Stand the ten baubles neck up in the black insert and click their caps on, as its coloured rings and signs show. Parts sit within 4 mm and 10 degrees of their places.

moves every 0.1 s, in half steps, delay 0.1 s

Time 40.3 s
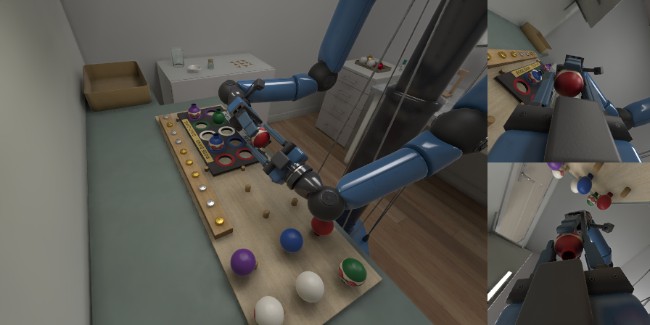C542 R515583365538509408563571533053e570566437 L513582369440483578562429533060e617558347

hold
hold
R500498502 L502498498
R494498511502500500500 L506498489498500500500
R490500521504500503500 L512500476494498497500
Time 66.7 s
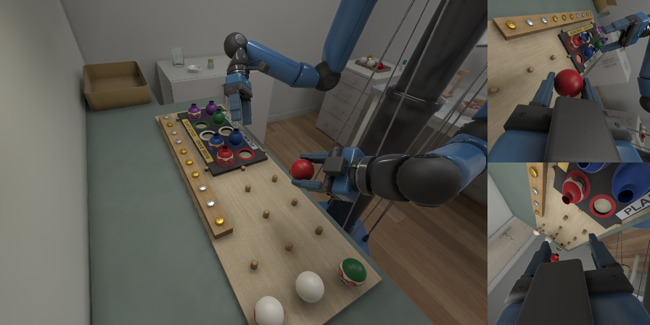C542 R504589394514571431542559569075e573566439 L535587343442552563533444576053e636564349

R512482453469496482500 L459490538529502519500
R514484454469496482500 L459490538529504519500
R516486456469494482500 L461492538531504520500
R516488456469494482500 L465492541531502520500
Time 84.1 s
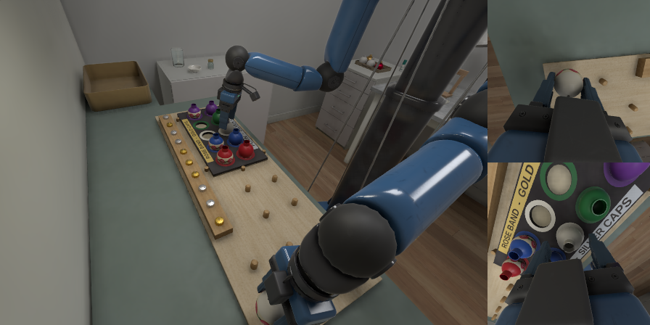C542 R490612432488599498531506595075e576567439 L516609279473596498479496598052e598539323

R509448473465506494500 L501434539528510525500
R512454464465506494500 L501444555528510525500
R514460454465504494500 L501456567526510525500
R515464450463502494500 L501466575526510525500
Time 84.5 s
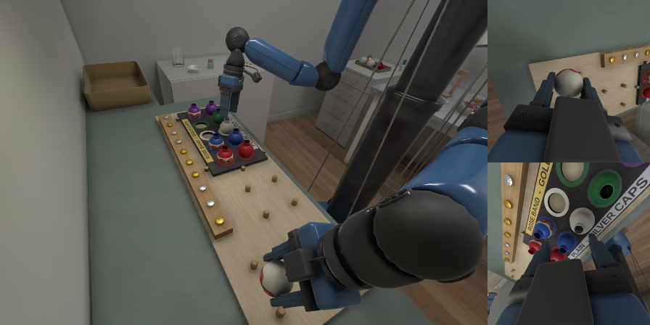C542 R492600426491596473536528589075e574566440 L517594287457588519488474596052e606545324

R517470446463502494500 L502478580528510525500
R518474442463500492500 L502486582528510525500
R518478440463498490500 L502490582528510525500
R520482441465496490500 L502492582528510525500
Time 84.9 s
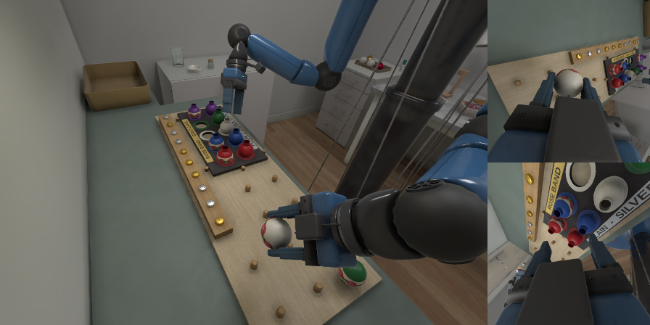C542 R496593414496585448539550577075e575566440 L517588304444573539502455589052e614552330

R521484439466494488500 L502492582528510525500
R521484439466494488500 L504490582526510525500
R520482441466494486500 L504492580526510525500
R520482441466492484500 L502492580528510525500
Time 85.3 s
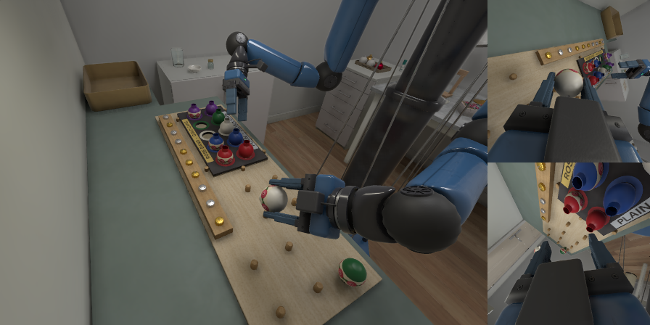C542 R500589400505568427542565564075e575567440 L518586322435552556519439577052e621557336

R520484441469490482500 L504490580528510523500
R520486443471490481500 L504492580526508523500
R522486443471490481500 L502492580526508525500
R524486443471490479500 L501492579526510525500
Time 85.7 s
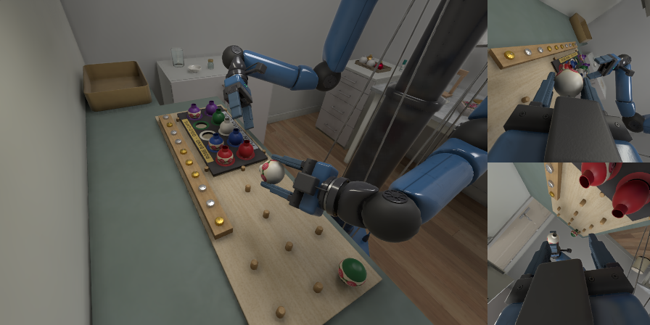C542 R505586387518547414547572550075e573566440 L518584340432526569536430562052e625561342

R524490445474490477500 L495492578526510525500
R525492448474490477500 L489492577526510525500
R525494448474490477500 L482494570525508523500
R525496451477492478500 L479496561521508520500
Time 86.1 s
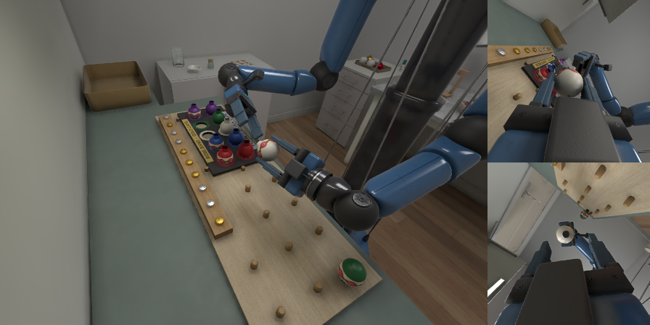C542 R510583374532524408557573539075e571566439 L517583358436498576554428544052e624561346

R521498463486494487500 L482498546514506513500
R515500474495498495500 L487498528507502505500
R508498487 L496498513
R505498497
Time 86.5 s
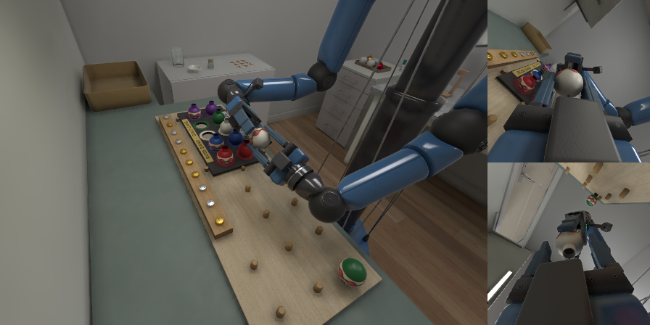C542 R514583366538510408563570533075e570566437 L513582369440483578562429533052e617558347

hold
L500500500
R500500500500500500472
hold
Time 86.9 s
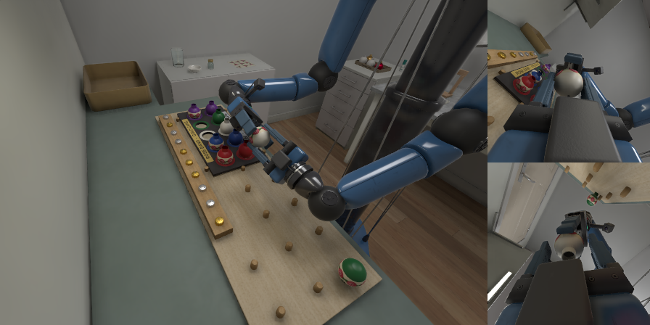C542 R515583365537510408563570533075e570566437 L513582369439483578563429533052e617558347

hold
hold
hold
hold
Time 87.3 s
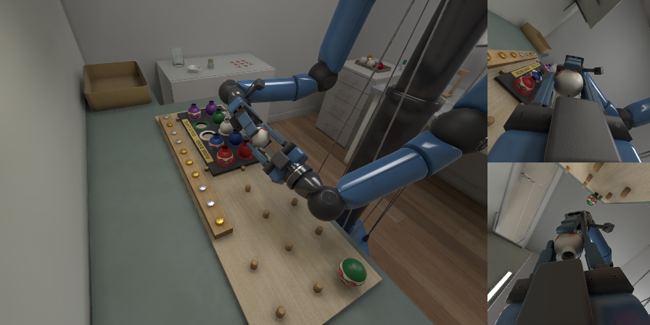C542 R515583365538510408563570533052e570566437 L513582369440483578563429533052e617558347

L500500500500500500523
R500500500500500500495
hold
hold
hold
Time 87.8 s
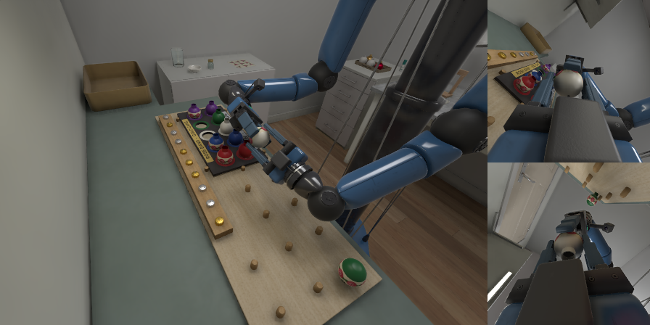C542 R515583365538510408563570533052e570566437 L513582369440483578563429533063e617558347

hold
R498500502 L502498498
R494500513502500502500 L506500489498500500500
R488500524504500503500 L512500476494500497500
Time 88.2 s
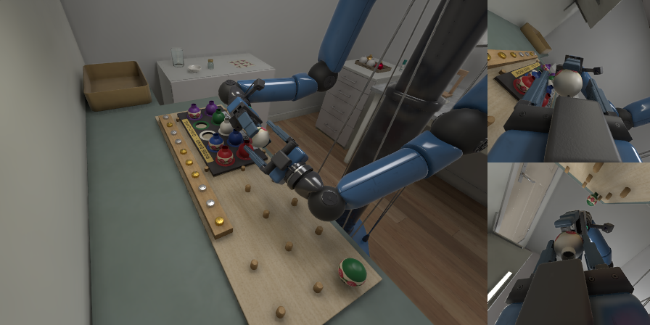C542 R515583366538510408563571533052e570566437 L513582369440483578562429533075e617558347

R479500537512502510500 L521500461485498491500
R473502548523504518500 L531504451478498486500
R471504552529506519500 L536506443473498481500
R469506551529506519500 L539506440471498481500
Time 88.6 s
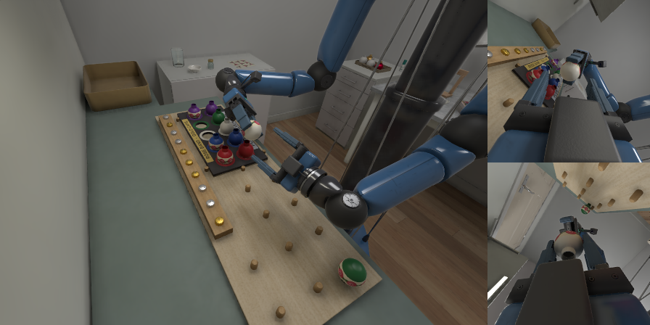C542 R509583375534525409557572541052e569566438 L518583359438498578556429543075e623561346

R465506551529504519500 L538508442469496480500
R463508550531504520500 L538510442469496480500
R461510550531506520500 L540510444471498481500
R461510550531506518500 L540510444471498481500
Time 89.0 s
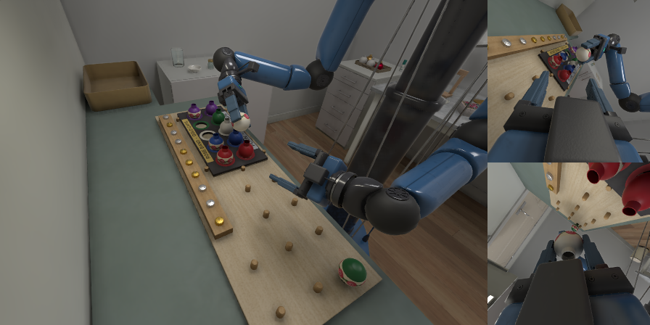C542 R502585386525550417548568555052e567566439 L527585346437526574544434561075e631563345

R461510550531504518500 L542512442469498480500
R461510550531504518500 L542512442469498480500
R461510550534504516500 L542510442471498481500
R461512550534502514500 L542510444471498481500
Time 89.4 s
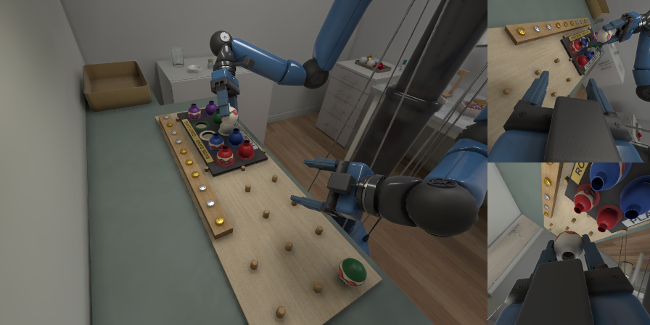C542 R493587398513571431542559569052e563565440 L537587333442551563533444576075e634563345

R461512550534502514500 L542510444469498480500
R461514550534502514500 L542512442469496480500
R461516548534500514500 L540512442469496480500
R464520546534500512500 L542512442469498480500
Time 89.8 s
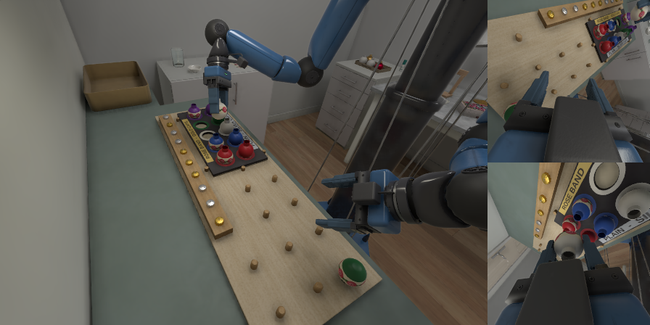C542 R484590409504587451537544582052e558564439 L546590320450573547524459588075e635564344

R466528545534500512500 L542516442469498480500
R468534543534500512500 L540520444471498479500
R473542538534498512500 L539526448471498479500
R476548530534498512500 L537534450469496480500
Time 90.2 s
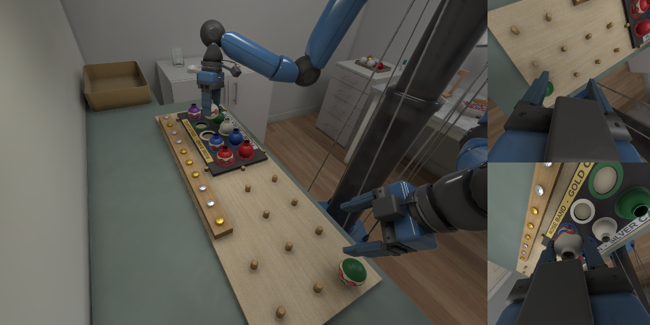C542 R476597419496597476534524591052e555563438 L556594307462588527517478596075e635563343

R484552522534496512500 L530544458469496482500
R491552515531496511500 L524550470472498483500
R497542508523498508500 L515542482480498486500
R497528504513498506500 L505528493487500492500
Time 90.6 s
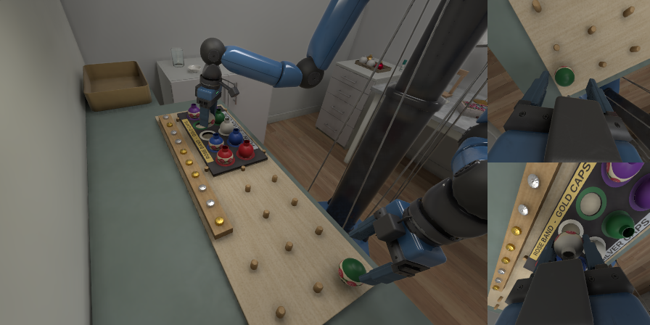C542 R473609423489599500530504595052e557563436 L562604298474596507513496599075e637564345

R500514500506498503500 L500514498494500497500
R502504500502500500500
L502500500
hold
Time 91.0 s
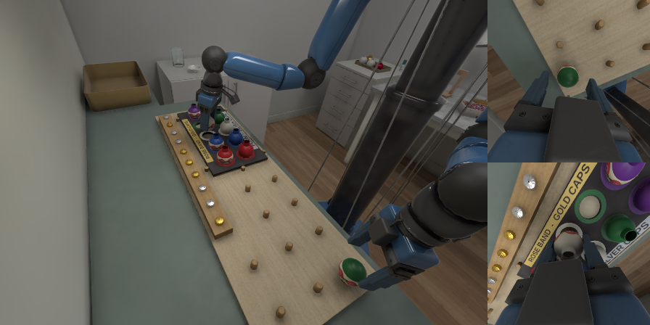C542 R473612424487599504529500596052e559564436 L562607298476597503513500599075e637564346

R500500500 L500502500
R500510500 L500508500
R500520498 L500518502
R502528498 L500528502
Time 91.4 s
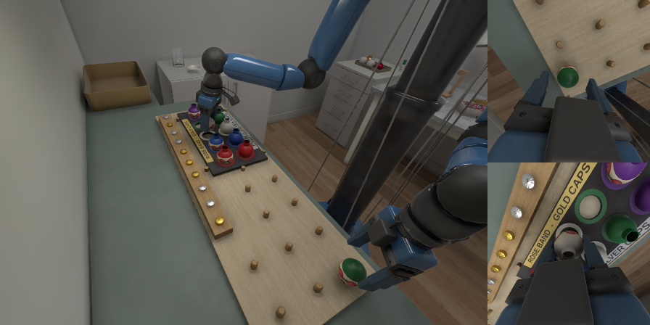C542 R473613423487599504530500596052e559564436 L562608298476597503513500599075e637564346

R502532500 L500534500
R502528500 L502534500
R500518500 L502532500
R500510500 L500524500
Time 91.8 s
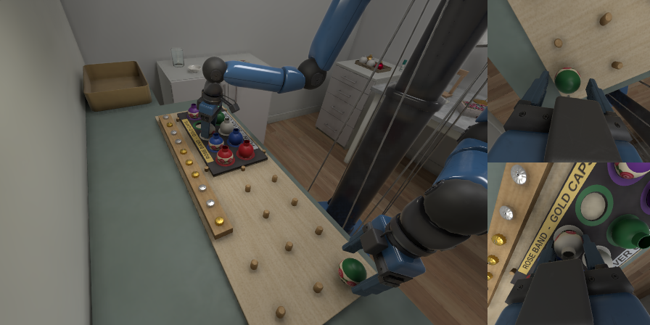C542 R473620423487599504530500596052e560564436 L562615298476597503513500599075e638565347

R500504500 L500516500
R500502500 L500508500
hold
hold
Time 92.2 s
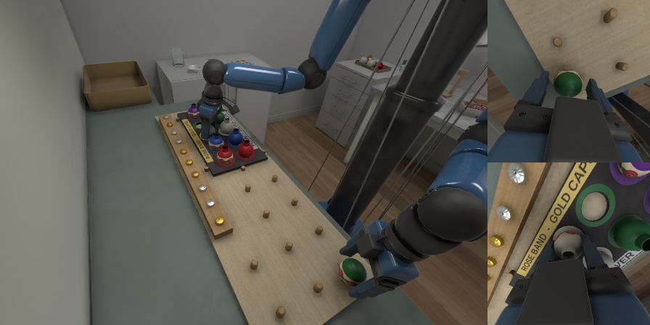C542 R473621423487599504529500596052e560564436 L562619298476597503513500599075e638565347

R500500500500500500523 L500498500500500500472
hold
hold
L500500500
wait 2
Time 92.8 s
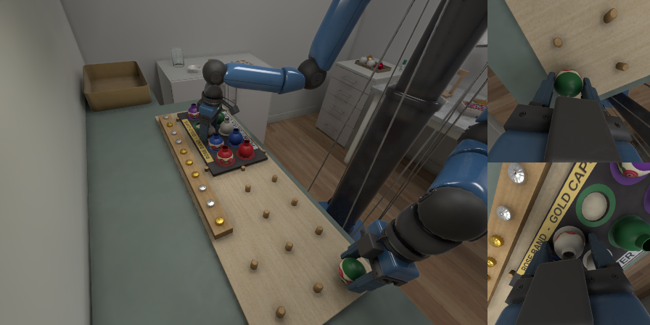C542 R473621423487599504529500596075e560564436 L562619298476597503513500599052e638565347

R500492500 L502492500
R500480500 L502480500500500500495
R500464500496500499500 L500464500502500502500
R500450500490502496500 L498446500507500505500
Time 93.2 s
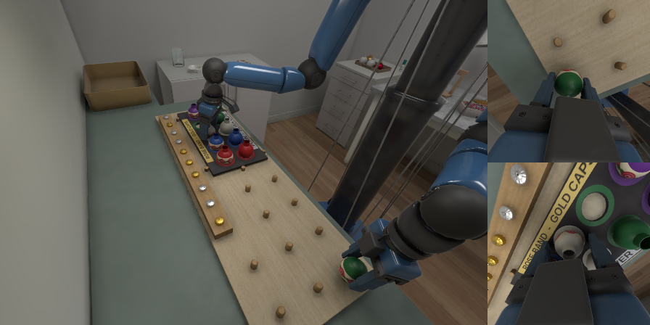C542 R473619423487599504530500596075e559564436 L562617298476597503513500599052e638565347

R505442497483502493500 L495434505515502509500
R508440489473504491500 L492428513524504514500
R516444480467504490500 L486430522529504517500
R521448471466502488500 L476436534531502520500
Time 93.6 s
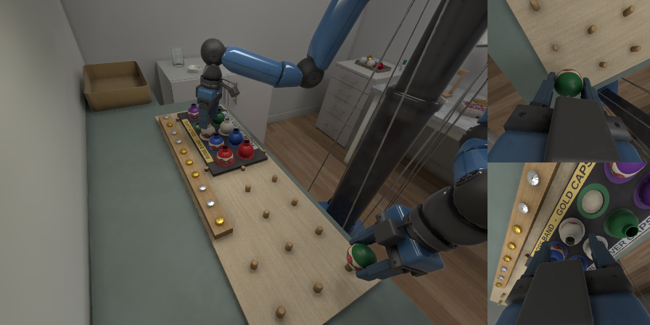C542 R474607422491599491532511594075e557563437 L561603299469594514514490598052e637564344

R526456466466502488500 L468448545531502520500
R531462461466502488500 L460460554531504520500
R534468455466500488500 L455470559531504520500
R534474453466500488500 L455480559531504520500
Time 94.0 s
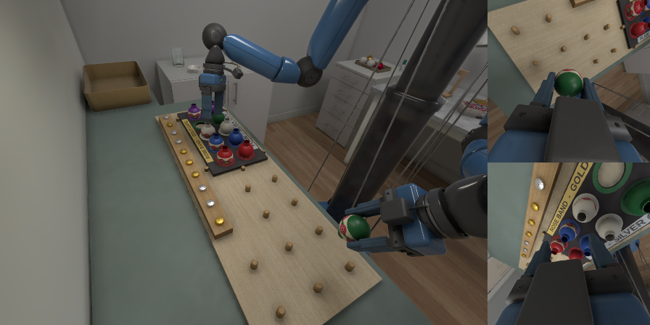C542 R480596414499594465535533588075e557563439 L554591309456583536519470593052e635563342

R539478452466500486500 L455486561531504520500
R539480452466498486500 L455488563531502520500
R539482452466498486500 L455490563531502522500
R539484452466498484500 L455492561531502522500
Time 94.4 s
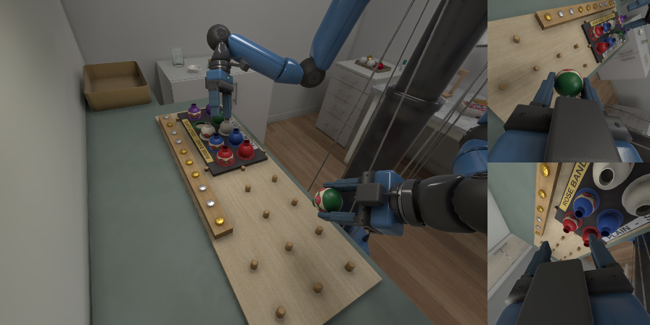C542 R488591404508581442539551577075e561564439 L544587323447565555528452583052e634563343

R539484450468496484500 L457492562529502519500
R539484450468496484500 L457492564529502519500
R539484452468496484500 L455492563531504520500
R539484452469496482500 L455492561531504520500
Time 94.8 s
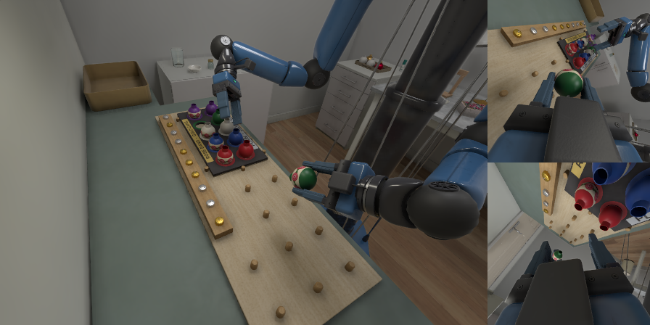C542 R497588393518563425544563564075e565565439 L534585337440541568537439570052e633563345

R539486452469494480500 L455492561529502519500
R537488450469494480500 L457492562529502519500
R535488449469494480500 L457492564529502521500
R533490449471496481500 L459494564529502521500
